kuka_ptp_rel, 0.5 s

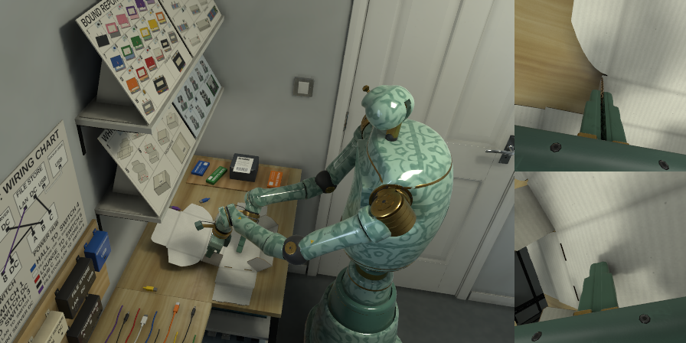R joints 29 -1 -24 66 63 -75 41, 514 6 16, 21 61 -77, -3 -78 -63, 0. L joints 57 6 -57 53 54 -84 63, 617 91 67, 34 1 -94, -2 -100 -2, 3. Torso joints 368. Base. Camera 362 1270 1375, 6 -79 -61, -99 -12 5

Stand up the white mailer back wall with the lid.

R: PTP_REL {A1 -0.05, A2 0.01, A3 -0.02, A4 0.21, A5 -0.02, A6 -0.11, A7 0.17}
R: GRIP(0.4)
L: PTP_REL {A1 -6.26, A2 5.77, A3 -0.88, A4 18.22, A5 3.70, A6 -12.93, A7 15.51}
L: GRIP(3.1)
